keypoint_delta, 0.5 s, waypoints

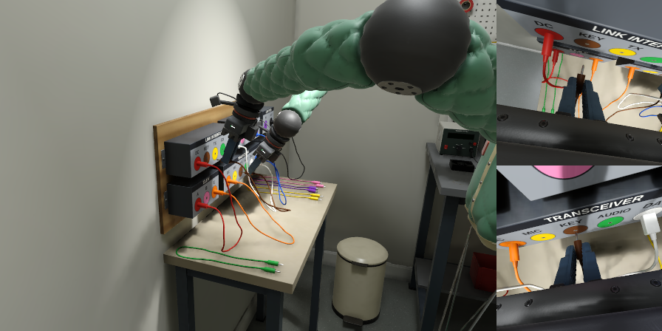R 13 390 1177, -55 81 21, 36 0 93, 11. L -53 276 938, -35 92 14, 37 0 93, 11. Base. Camera 1321, 0 30 95, 100 -1 0

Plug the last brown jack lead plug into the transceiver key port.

R485500507504499509496499489 L500499499497500491505500511 B500500500
